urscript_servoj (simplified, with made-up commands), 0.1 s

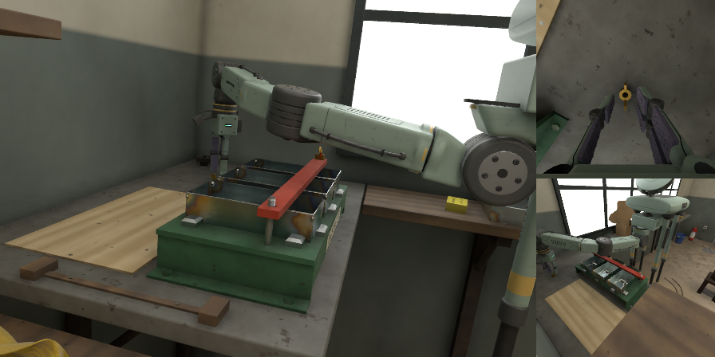R joints 1 97 85 52 -93 -99 89, 827 -300 46, 0 0 -100, 62 -79 0, 36. Torso joints 617. Base. Camera 405 762 289, 25 -94 -23, -96 -28 9
servoj([0.0089, 1.7006, 1.4776, 0.8998, -1.6150, -1.7196, 1.5576])
rq_move(179)
set_torso([0.617])
set_base([0.000, 0.000, 0.0000])

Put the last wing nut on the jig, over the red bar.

servoj([-0.0011, 1.6827, 1.5097, 0.9209, -1.6234, -1.6822, 1.5575])
set_base([0.000, 0.000, -0.0001])
